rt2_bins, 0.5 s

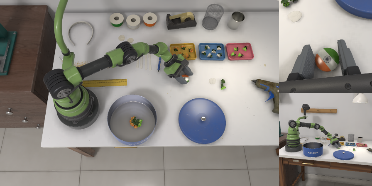R 475 142 772, 68 -48 -55, -58 -81 0, 42. Camera 259 -296 1689, 0 37 -93, 100 -1 0

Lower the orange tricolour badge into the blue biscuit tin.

0 119 118 158 130 130 119 146
